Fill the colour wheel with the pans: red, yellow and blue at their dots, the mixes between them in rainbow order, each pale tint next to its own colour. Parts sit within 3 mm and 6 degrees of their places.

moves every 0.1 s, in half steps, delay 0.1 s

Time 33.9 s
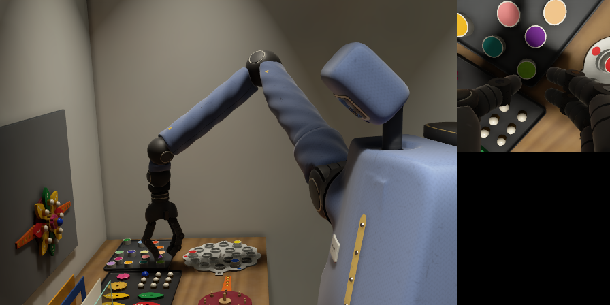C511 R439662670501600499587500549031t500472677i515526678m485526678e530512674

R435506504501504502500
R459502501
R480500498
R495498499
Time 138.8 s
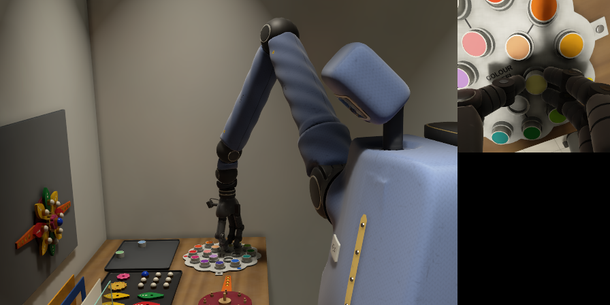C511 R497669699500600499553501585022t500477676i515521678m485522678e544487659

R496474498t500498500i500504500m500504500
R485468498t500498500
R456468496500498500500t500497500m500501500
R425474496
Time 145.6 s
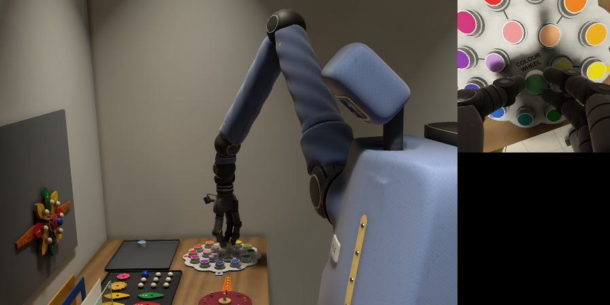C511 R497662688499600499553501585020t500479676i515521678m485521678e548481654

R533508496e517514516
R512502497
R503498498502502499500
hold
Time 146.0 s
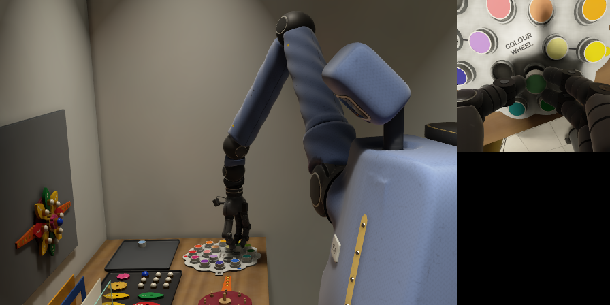C511 R503664687500600499553501585020t500479676i515521678m485521678e555483657

hold
R502502499
R501508497
R501514497
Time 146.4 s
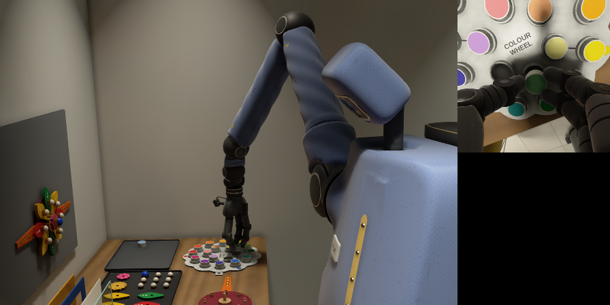C511 R504665687500600500554500584020t500479676i515521678m485521678e555483657

R501518497
R501516497
R502510499
hold
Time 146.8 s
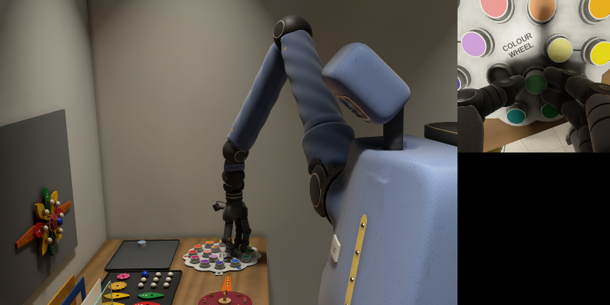C511 R503669687500600500554500584020t500479676i515521678m485521678e554486660

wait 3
R501500497
hold
hold
Rt500504499i500497499m500497499
R502496499t500499500i500499500m500499500
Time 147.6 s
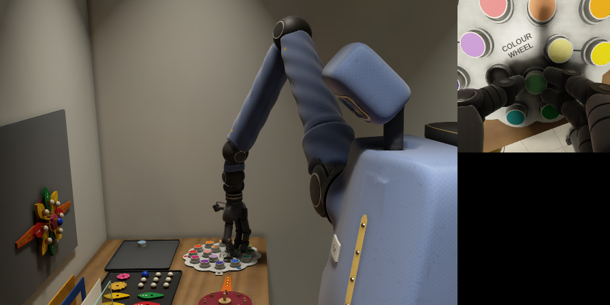C511 R503669687500600500554500584020t500479676i515521678m485521678e553486660

R502490499t500498500i500501500m500502500
R502484499t500498500i500503500m500503500
R497474499t500497500i500504500m500504500
R486468504i500504500
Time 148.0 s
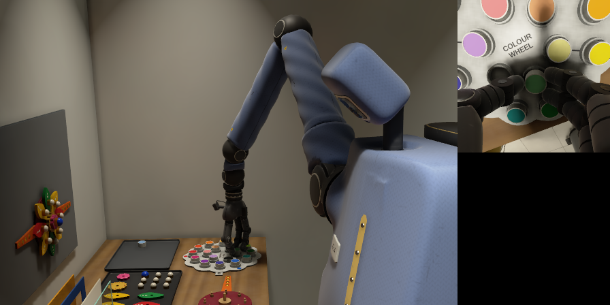C511 R503668687500600500554500584024t500476677i515523678m485523678e554485659

R459468513t500497500i500502500
R432476522i500501500m500501500
R407486532m500501500
R392494537
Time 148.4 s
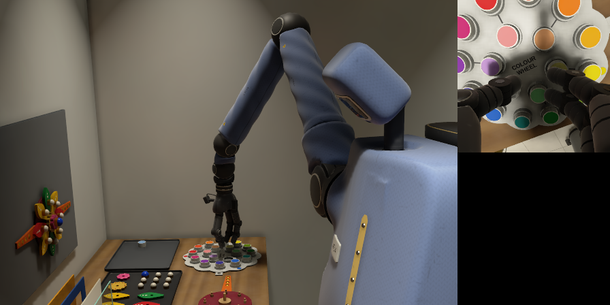C511 R493662691500600500554500584030t500473677i515526678m485525678e552484658

R387496540
R387496540
R387496540
R386496539
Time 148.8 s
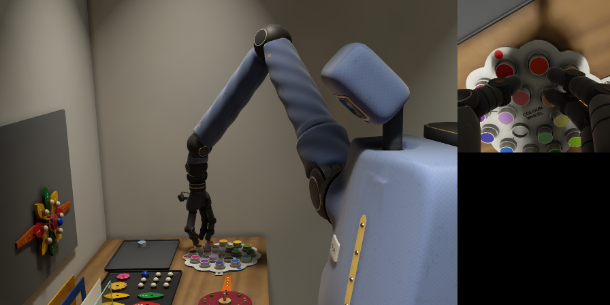C511 R468662700501600499554500584031t500473677i515526678m485526678e539491662

R387496540
R387496540
R387498540
R388500539
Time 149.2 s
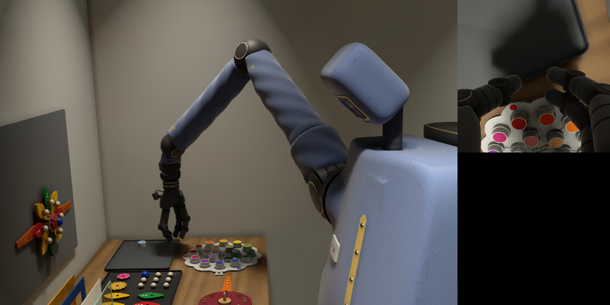C511 R444662709501600499554500584031t500473677i515526678m485526678e523501664

R390502538
R398504536
R417504529
R438504521
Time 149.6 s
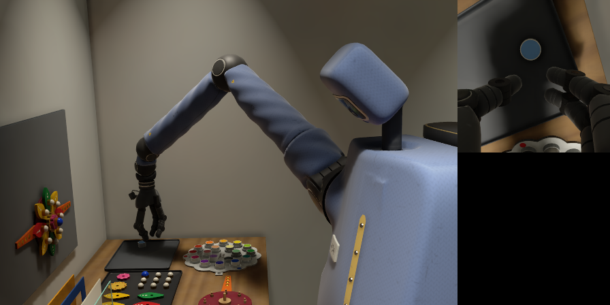C511 R421664718501600499554500584031t500473677i515526678m485526678e505513663

R465502512
R484500505
hold
hold
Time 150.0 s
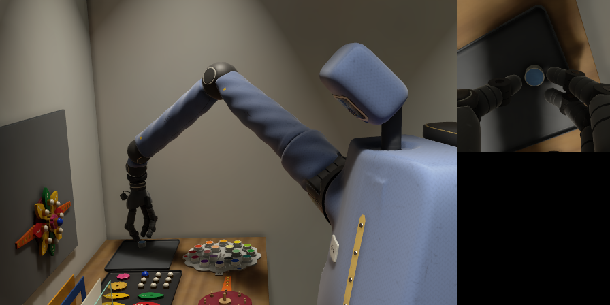C511 R414665721500600500554500584031t500473677i515526678m485526678e498518662

hold
hold
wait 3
R501500497
R501508497
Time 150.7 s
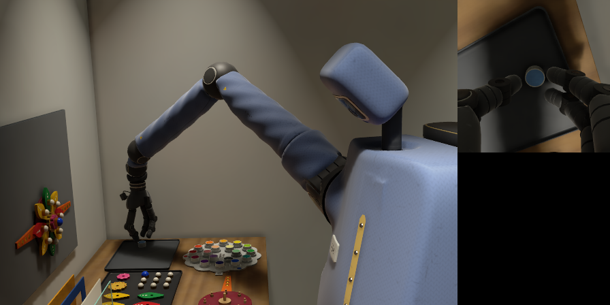C511 R414665720500600500554500584031t500473677i515526678m485526678e498518662

R502516499
R503518498
R503514498
R502510496
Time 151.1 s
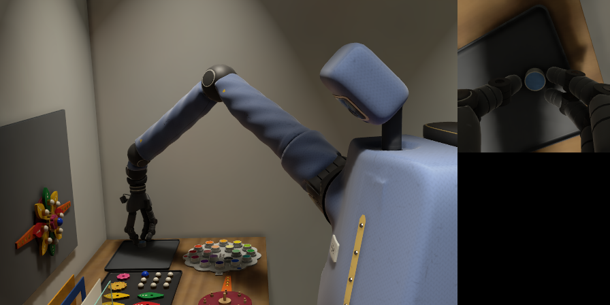C511 R414668720500600500554500584031t500473677i515526678m485526678e497520663

R502504499
R502500499
hold
hold
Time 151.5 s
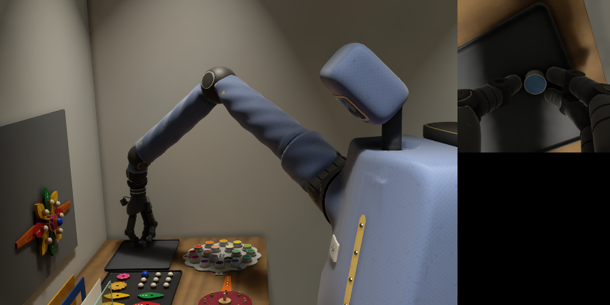C511 R414670720500600500554500584031t500473677i515526678m485526678e496522663

Rt500505500i500496500m500496500
Rt500506500i500495500m500495500
Rt500506500i500495500
Rt500506500i500495500m500495500
Rt500502500i500499500m500499500
